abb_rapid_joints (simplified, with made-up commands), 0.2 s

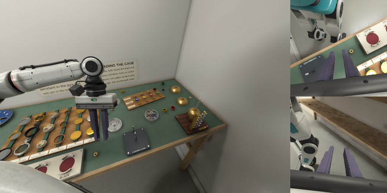R joints -12 59 -43 95 -44 41 -124, 244 -161 702, 13 88 -46, 99 -14 0, 30. L joints 85 68 -81 118 116 -102 74, 285 264 988, -42 -17 -89, -36 93 -1, 23. Torso joints 382. Base. Camera 150 31 1361, 72 28 -64, 36 -93 0
T_ROB_R: MoveAbsJ [-11.6,58.7,-43.0,94.8,-43.5,40.6,-124.5], v10, fine, tool0;
T_ROB_R: g_MoveTo 29.9;
T_ROB_L: MoveAbsJ [84.7,68.3,-81.5,117.7,116.0,-102.1,73.7], v10, fine, tool0;
T_ROB_L: g_MoveTo 23.1;
Set_torso [381.6];
Set_base [0.0,0.0,0.0];

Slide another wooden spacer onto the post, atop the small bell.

T_ROB_R: MoveAbsJ [-11.6,58.7,-43.0,94.7,-43.5,40.7,-124.5], v10, fine, tool0;
T_ROB_L: MoveAbsJ [80.0,73.4,-83.5,121.2,110.7,-102.9,61.8], v300, fine, tool0;
